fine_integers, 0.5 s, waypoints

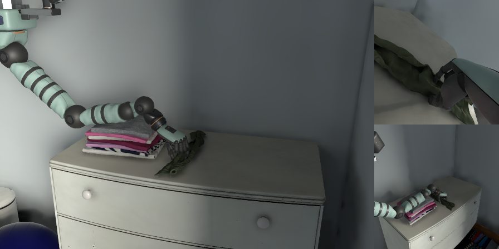R 743 -51 864, 10 0 -99, 99 -10 10, 20, tips 15 22 124, 23 71 126, 5 43 74, -11 40 66, -27 38 59. Base. Camera 1130 -1313 1447, -26 91 -32, 96 27 1
74305,-5126,86438,22762,20567,1121,2000,1510,2229,12430,2264,7120,12577,500,4338,7381,-1132,4012,6558,-2712,3794,5928,0,0,0

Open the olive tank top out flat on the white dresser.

75010,-5095,86255,22825,20635,860,3101,1483,1311,12453,2285,7538,12575,500,4347,7406,-1140,4018,6505,-2719,3797,5890,3,0,1
